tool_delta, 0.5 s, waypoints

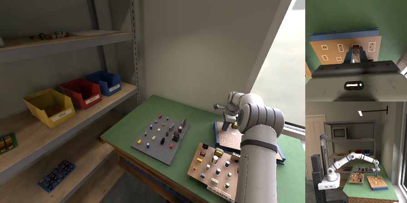R 468 605 630, 0 100 0, 31 0 95, 19. Base. Camera 659, 0 54 84, 100 0 0

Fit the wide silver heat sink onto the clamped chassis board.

R500500502500501500549 B500500500
